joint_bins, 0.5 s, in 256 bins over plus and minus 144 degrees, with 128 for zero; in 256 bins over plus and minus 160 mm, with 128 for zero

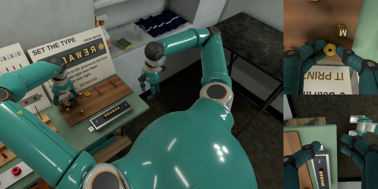R joints 110 78 -61 137 103 -93 -94, 364 -179 862, -1 -2 -100, -100 0 1, 36, tips 0 -27 145, 12 26 147, -12 26 147. L joints 134 53 -110 87 -69 67 145, 575 124 787, 0 0 -100, 0 100 0, 17, tips 0 18 146, 12 -16 147, -12 -17 147. Torso joints 336. Base. Camera -25 274 1540, 44 -47 -76, -64 -76 10

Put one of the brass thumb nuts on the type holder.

128 128 128 128 128 128 128 74 128 128 128 128 128 128 128 128 128 134 133 130 143 128 130 133 6 128 128 128 128 128 128 128 128 128 128 128 128 128
